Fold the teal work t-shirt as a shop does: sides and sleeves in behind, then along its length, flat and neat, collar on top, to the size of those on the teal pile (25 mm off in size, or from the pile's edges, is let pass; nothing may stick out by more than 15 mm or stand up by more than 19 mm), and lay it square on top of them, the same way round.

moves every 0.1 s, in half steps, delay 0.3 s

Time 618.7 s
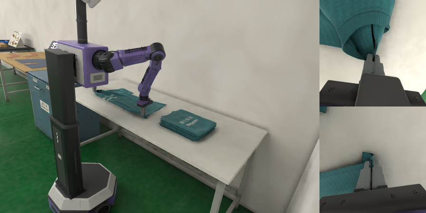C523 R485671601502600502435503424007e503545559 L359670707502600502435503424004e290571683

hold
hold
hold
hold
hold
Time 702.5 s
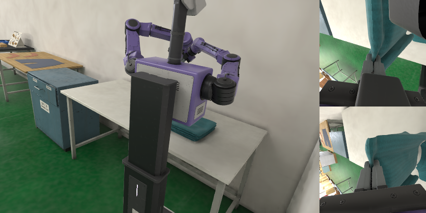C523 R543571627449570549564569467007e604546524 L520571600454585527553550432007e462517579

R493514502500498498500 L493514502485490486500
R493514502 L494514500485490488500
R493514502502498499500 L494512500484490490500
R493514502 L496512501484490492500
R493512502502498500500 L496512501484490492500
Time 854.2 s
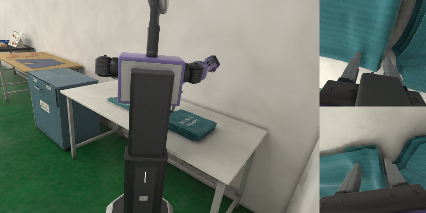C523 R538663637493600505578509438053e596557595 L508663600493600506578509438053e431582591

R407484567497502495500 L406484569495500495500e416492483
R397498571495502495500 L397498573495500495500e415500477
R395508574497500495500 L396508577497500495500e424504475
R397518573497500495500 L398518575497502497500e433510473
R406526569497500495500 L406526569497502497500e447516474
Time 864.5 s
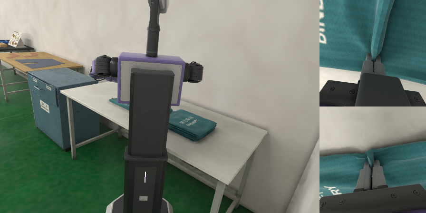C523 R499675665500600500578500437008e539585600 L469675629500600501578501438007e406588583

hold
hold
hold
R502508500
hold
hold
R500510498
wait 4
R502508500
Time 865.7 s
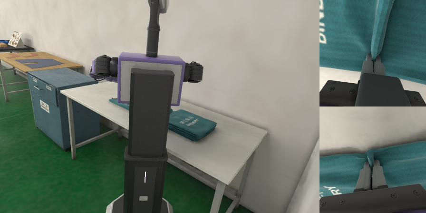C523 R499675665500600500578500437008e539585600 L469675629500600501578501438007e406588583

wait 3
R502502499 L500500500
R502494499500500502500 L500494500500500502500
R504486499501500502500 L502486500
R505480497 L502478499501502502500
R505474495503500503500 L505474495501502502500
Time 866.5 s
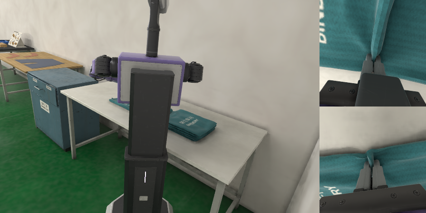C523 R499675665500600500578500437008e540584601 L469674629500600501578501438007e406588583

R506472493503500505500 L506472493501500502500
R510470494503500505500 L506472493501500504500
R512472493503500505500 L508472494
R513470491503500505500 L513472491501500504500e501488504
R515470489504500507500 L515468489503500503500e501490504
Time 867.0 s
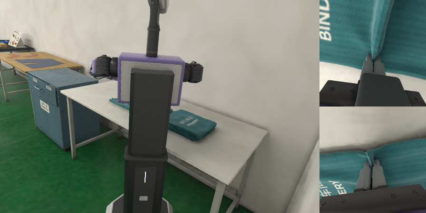C523 R500670664498600502578503437008e548577604 L470669628498600502578503437007e406585584

R520468486504500507500 L520468485503500505500
R523468483504500507500 L523468483503500505500
R528470480504500507500 L528472480503500505500
R531474477504500507500 L530474479503500505500
R533478475504500507500 L531478475503500505500
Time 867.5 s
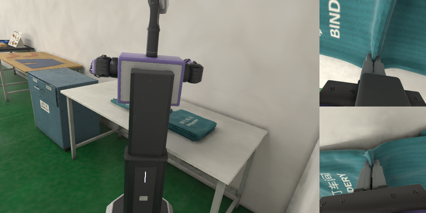C523 R503663662493600506577509437008e558568606 L473663625495600503578506437007e407582585

R533482475504500507500 L533482475503500505500
R535486474504500507500 L535488474503500505500e524494510
R536490472504500507500e559478488 L536490472503500505500e526496511
R538490471504500507500e562480485 L538492471503500505500e527500509
R541492469504500507500 L541492469505500505500
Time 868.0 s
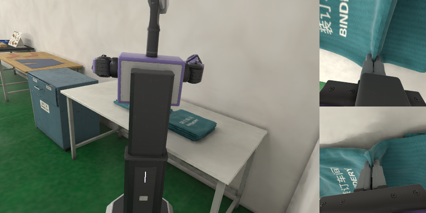C523 R510659657488599509577515438008e570560605 L480659621492600506577510437007e410578587

R543492470504500507500 L543492470
R543494468506500508500 L545492468505502505500
R543494468506500508500 L545494468
R544494466504500507500 L544494466505500505500
R543492468504500507500 L541494467505500505500
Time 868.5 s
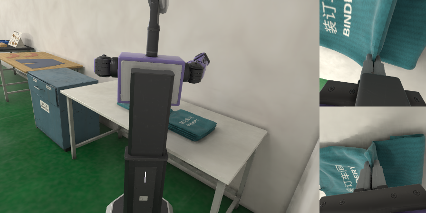C523 R519657651483598513576521439008e583556601 L488657615489599508577514438007e417577590

R544492466504500507500 L541492467505500505500e543496509
R541492467506500508500 L541492467505500505500e544498507
R541494467506500508500 L541492467503500505500e548500506
R539492467506500508500 L541492467503500505500
R539494467506500508500e560504457 L541494467503500505500
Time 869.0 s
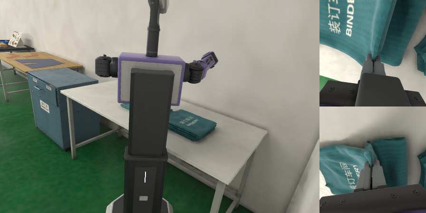C523 R528656644478596517575528439008e594553595 L497656608485598511576519438007e426576592

R539492467506500508500 L541494467505500505500
R539494469506500508500 L539494469505500505500
R537494468506500508500 L539494469505500505500
R536494470506500508500 L536494470
R535496470506500508500 L536494470503500505500e546498497
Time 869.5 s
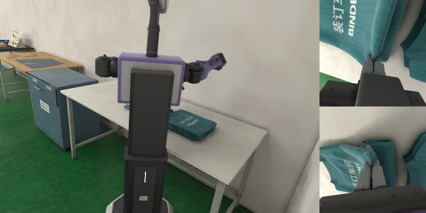C523 R536654638473594522573535441008e606553587 L506654601481597514575523438007e436575593

R534496471504500507500 L534494471503500505500
R534496471504500507500 L534496471503500505500
R534496473505500505500 L534496473505500503500
R531496475505500505500 L532496473503500503500
R529498474505500505500 L531496475503500503500
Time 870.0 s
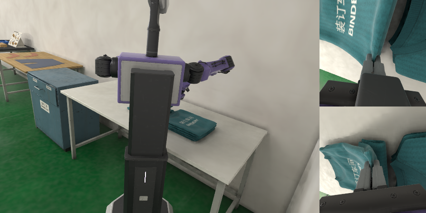C523 R543653632468591526571541442008e616556576 L513653595478596516574527439007e446573592

R529496476 L529496476503500503500
R528498478503500505500 L526496478503500505500e537502491
R526498480503500505500 L524496479
R523498481503500505500 L524498479503500503500
R521498483503500505500 L521498481
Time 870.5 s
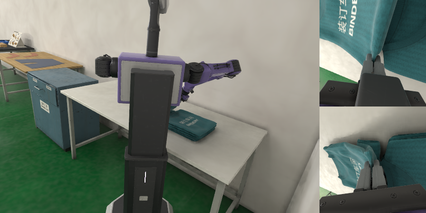C523 R550653626465589528569545444008e624559565 L519653590476595519574531440007e454572590

R519496482 L521498483503500503500
R518498484503500503500 L518498484
R516498485 L516498485501500502500
L511498490
hold
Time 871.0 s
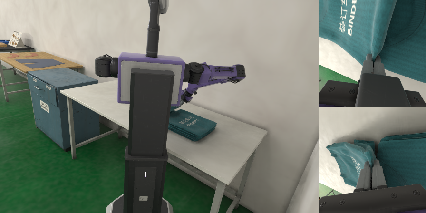C523 R554652623462587530568548445008e628564554 L524652586474594520573533440007e460572589

hold
hold
hold
L500500498
hold
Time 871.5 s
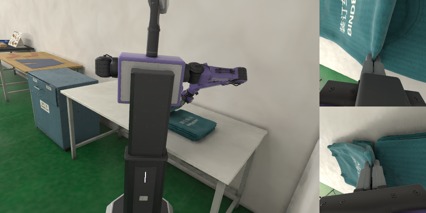C523 R555652622462587531568549445008e629566551 L525652585473594521573534440007e462572588

hold
L498500500 B500500498
R498500500 B500500497
R498500501 B500500496
R496500501 L498500501 B500500495
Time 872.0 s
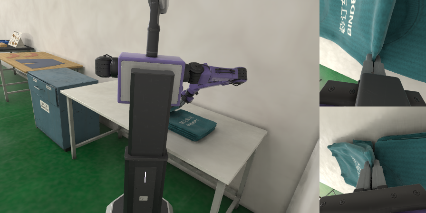C523 R556652622462587531568549445008e629566551 L525652585474594521573534440007e462572588

R493500502501498502500 L496500501500498500500 B500500494
R491500504 L493500502 B500500493
R491500504500496500500 L493500502500496500500 B500500493
R488498505500496500500 L491498504 B500500492
R486498507500496500500 L491498504501496502500 B500500491
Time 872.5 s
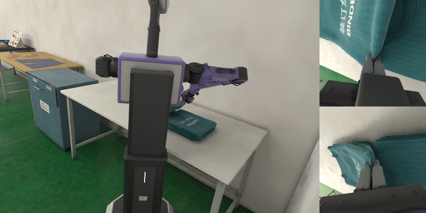C523 R557652621462587532566550444008e629565550 L526652584474594521572533439007e463572589

R483498508500496500500 L489500503501496502500 B500500490
R483500508500496500500 L489500503500496500500 B500500489
R482500508500496500500 L486500505500496500500e486504505 B500500488
R479500509500494500500 L484500504500494500500 B500500487
R477498511500494500500 L484500504500494500500 B500500487
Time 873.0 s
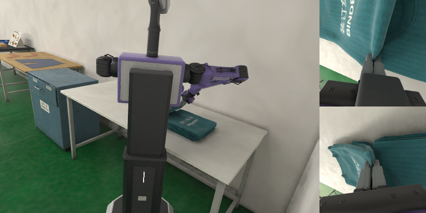C523 R558652620462587532566550444008e629563550 L527652584474594521571534439007e465571590

R476500513500494500500 L484500504500494500500 B501500486
R474500512500494500500 L482500506500494500500 B501500485
R474500514500492500500 L482500508500492500500 B500500484
R471498515500492500500e485492535 L480500507500492500500 B500500483
R469498515502492500500 L480498507500492500500 B500500483
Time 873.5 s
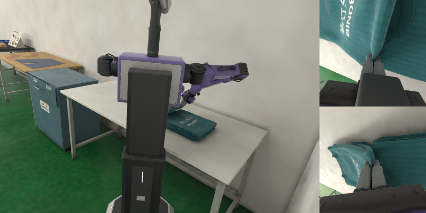C523 R559652620462587532566549443008e629559552 L527652584474594522571534438007e466571594

R467500514500492500500 L478500507500492502500 B500500482
R467500516500492500500 L477500509500492502500 B500500482
R465500518500492500500 L475500508502490500500 B500500481
R462498519500490500500 L475500510500490500500e479496509 B500500480
R462498519500490500500 L475500508500490500500e479498509 B501500480
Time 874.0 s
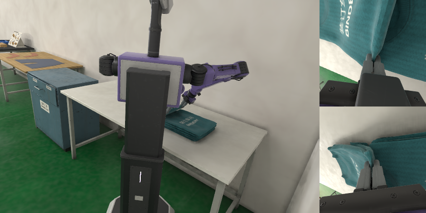C523 R560652619463587532566549443008e628557551 L528652584474594522570534438007e468570597

R462498519500490500500 L473500508500490500500e479500509 B501500479
R460500521502490500500 L473500510500490500500e479496509 B500500478
R460500521502490500500 L473500510500490502500e479496509 B500500478
R460498521502490500500 L471498509500490502500e479494509 B500500478
R455498522500488500500 L470498511500488500500e479494509 B500500477
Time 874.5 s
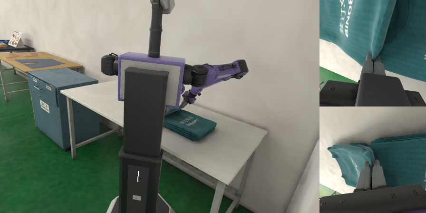C523 R560652619463587532565549442008e626555551 L528652584475594522570534437007e471569601

R457500524500488500500 L470498513500488500500e477492511 B500500476
R455500524500488500500 L468500511500488500500e477494511 B501500476
R455500524500488500500 L468500513502488500500e477494511 B501500476
R452498525500488500500 L468500511500488500500 B500500476
R452498525500488500500 L468500513500488500500 B500500475
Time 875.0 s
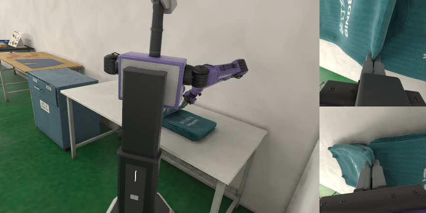C523 R561652619463587533565549442008e625555549 L529652583474594522570534437007e474567606

R451498523500488500500 L467500510500488502500 B500500475
R450498525502488500500 L466500512500488502500 B500500475
R450500527502488500500 L466500512500486502500 B500500475
R450500527501488502500 L466500514500486500500e472494514 B501500475
R450500527500486500500 L466500512500486500500e472496514 B500500474
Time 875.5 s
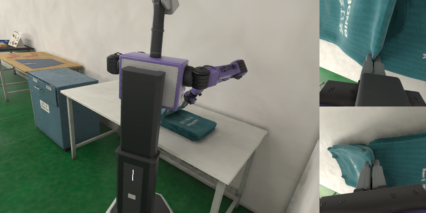C523 R561652618463587533565549442008e623555546 L529652583474594522570534437007e478566611

R450498527500486500500 L466500514500488500500e469498515 B500500473
R450500527500486500500 L466500512502488500500e472496514 B500500474
R448498526500486500500 L464500512502486500500 B501500475
R448500528500488500500 L464500513500486500500 B500500474
R448498528500488500500 L466500514500486502500 B500500474
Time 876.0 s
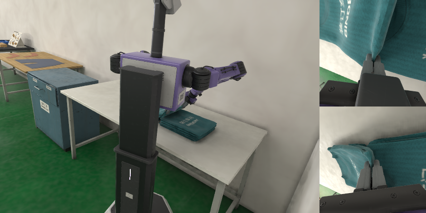C523 R561652618463587533565549442008e621557543 L529652583475594522569534436007e482564616

R448500526500488500500 L466498514500488502500 B500500474
R448498526502486500500 L464498512500488502500 B501500475
R450500527502486500500e476522531 L464500512500486500500e467496514 B500500474
R449500528500486500500 L466500512500486500500e467500514 B500500474
R450500527500488500500 L466500512502486500500 B500500475
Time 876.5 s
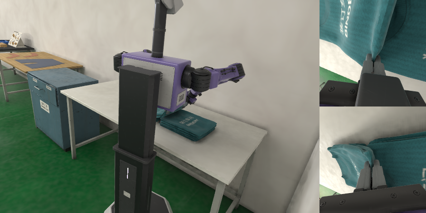C523 R561652618463587533565549442008e618560539 L529652583474594522569534437007e486562620

R448498528500488500500 L466498512502486500500 B500500476
R448498526502488500500 L466500514500488500500 B500500475
R448498526502486500500 L466500512500488500500 B500500476
R450500525500488500500 L466500512500488502500 B501500476
R450500525500488500500 L466500512500486502500 B501500477
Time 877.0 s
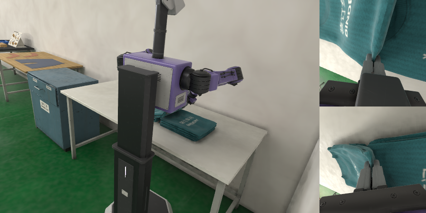C523 R561652619463587533565549442008e615564535 L529652583475594522570534437007e490561624

R452500525500488500500 L468500513500486502500e469498515 B500500476
R454500526500488500500 L468500513500488500500 B500500477
R453498523500488500500 L468500511502488500500 B500500478
R452498525502488500500 L468500511502488500500 B500500479
R455500524502488500500 L470500511500488500500 B500500479
